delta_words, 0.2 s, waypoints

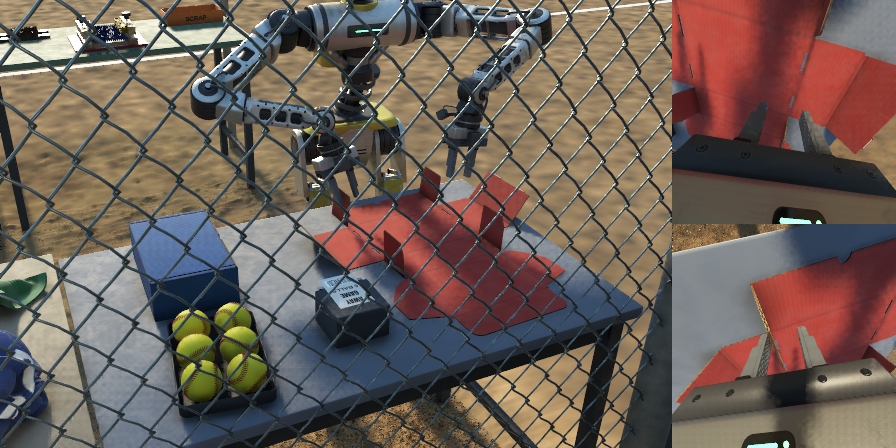R 34 855 1738, 31 94 -16, 86 -20 47, 38. L 317 787 1741, -11 98 -17, 87 18 46, 45. Base. Camera 926, 0 47 88, 100 0 0

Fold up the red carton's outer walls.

R left 8 down 3 near 4 tipnear 12 cw 2 tipleft 1 L right 36 down 5 near 58 tipright 6
